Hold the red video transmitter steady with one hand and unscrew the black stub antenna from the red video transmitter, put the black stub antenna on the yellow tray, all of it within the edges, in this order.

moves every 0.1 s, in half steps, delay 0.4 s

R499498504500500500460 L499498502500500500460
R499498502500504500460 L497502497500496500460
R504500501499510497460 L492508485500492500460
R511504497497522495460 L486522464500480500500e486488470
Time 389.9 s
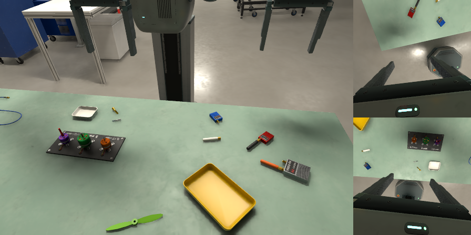C540 R450563403500600500404500526128e382508453 L582572413500600500403500526128e634527477

R518506495497536491460 L478538438500468500500e474478450
R525510493497550489472 L469554414500454500460e465480432
R530510491496558486500 L461564397500446500470e453470418
R533512489497564484500 L458570388498440499500e443472408
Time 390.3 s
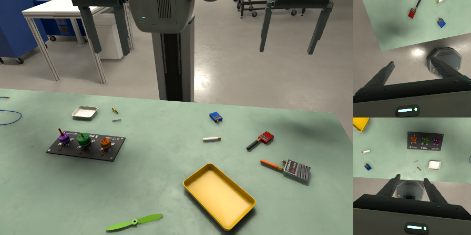C540 R451563402502600499406502533042e382508453 L581575410500600501402500520095e633525475

R535512490497566482500 L457572385498438499500e438484405
R535512490500566481500 L457572384497438501500e432492403
R535510490502566482500 L456574383497438501500e425496400
R535510490502566482500 L457576384497438501500e420500403
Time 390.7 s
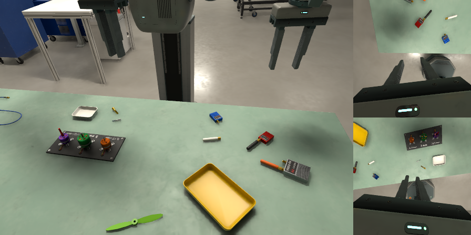C540 R455565401507600497418508557024e382509453 L576584396500600502400500495058e626521464

R535510490504566480500 L459578386498440499500e413508403
R532510491504562480500 L464580402496448499500e422518416
R530508493504554482500 L473580426496460499500e435524433
R523506495502542486500 L481572454e454522454
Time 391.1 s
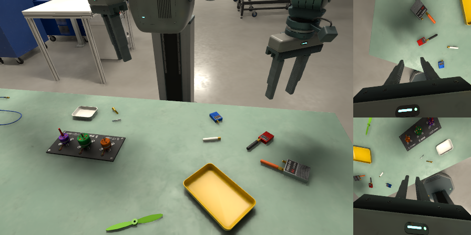C540 R461567399515599493445514583024e382510452 L569596378499600503408500462058e615519448

R517504499504530489500 L491554476496488501500e475522473
R510502501502518492500 L496534492
hold
L499506502
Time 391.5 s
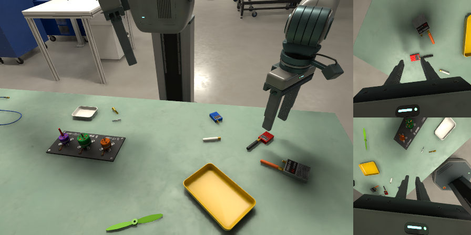C540 R466569397521597489475516596024e382511452 L564609364500600502420501441058e604522437

hold
hold
hold
hold
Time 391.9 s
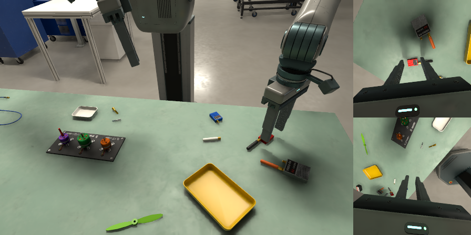C540 R467569396523597489483516597024e381512452 L564614363499600501421500439058e603524436

hold
R498496506 L499494504
hold
hold
L497494503
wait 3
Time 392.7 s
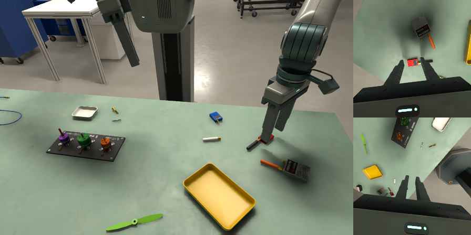C540 R467569397523597489483516597024e381512452 L564614363499600501421500439058e604524436

R501498503501508498500 L499508504
R506500502502516494500 L499520504
R513502498503530490500 L499530504502498501500
R521506494507544485500 L499534502
R530508491511558478500 L499528502
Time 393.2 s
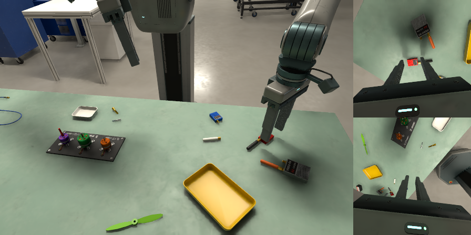C540 R468569397524596488485515598024e381512452 L564614363499600501421500439058e604524436

R535510490514568475500 L499520502
R539510489515574471500 L499510504
R539510489518576470500 L499504504499500497460
R542510488519576468500 L499500504498500499460
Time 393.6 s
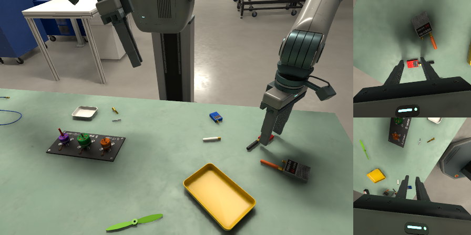C540 R470570396527595486506512599024e381512452 L564619363499600502421500438058e603526435

R540512487521574467500 L499498502500500500460
R540512487524574466500 L499498502500500500490
R540512487526572466500e501518496 L499496502500500500490
R540510487526572464500e504518495 L497488501500500500490
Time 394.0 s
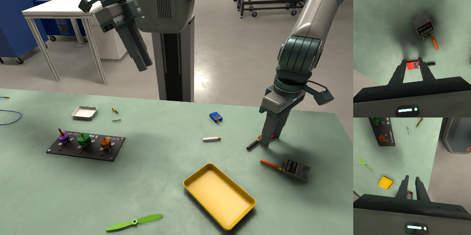C540 R477572393536592482546499589024e381515451 L564620363499600501421500438039e603527435

R541508490529570463500e504518495 L497476501
R541508490531570464500 L497452501
R539510489533568462500 L495430503499504502500e499472504
R539510489533568462500 L482420503499518508500e502474507
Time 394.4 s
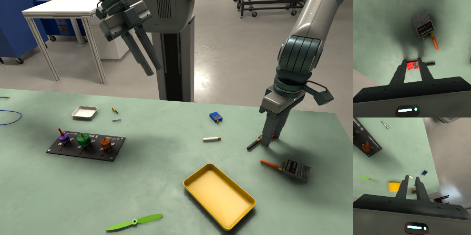C540 R483574391544587478575477562024e381517451 L564620363499600502421500438039e603527435

R539510489536566461500 L468424502500536519500e501482504
R539508489536566459500 L455446502499552529500e502500501
R540510487538564460500 L447468502497560535500
R540510487541562458500 L443484501494564538500
